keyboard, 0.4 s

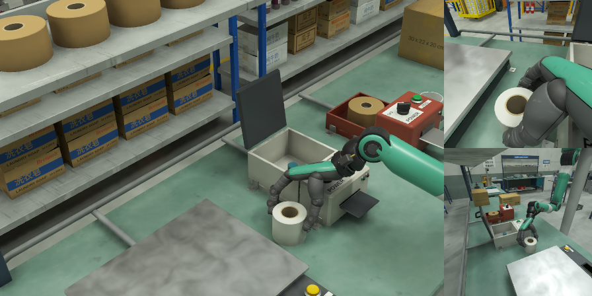R 122 915 1010, -37 83 -42, -75 0 66, 78, tips 22 7 153, 30 106 155, 6 106 155. Camera 913, -3 57 82, 100 5 0

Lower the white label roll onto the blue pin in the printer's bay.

> d1 r26 w4 x17 thumb 1 16 -2 index 0 -12 -1 middle 0 -8 -1
